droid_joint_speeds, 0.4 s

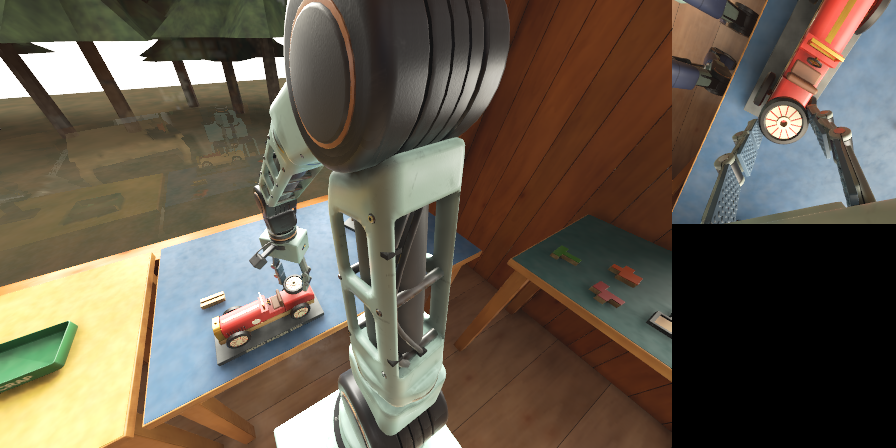R joints -1 9 5 128 -2 43 52, 383 33 147, 1 -1 -100, 70 72 0, 61. Torso joints 331. Base. Camera -5 97 677, 68 -34 -65, -45 -89 0

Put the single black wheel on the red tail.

[0.00, 0.02, 0.00, 0.01, 0.00, -0.03, 0.01, 0.64, 0.000, 0.000, 0.000, 0.000]
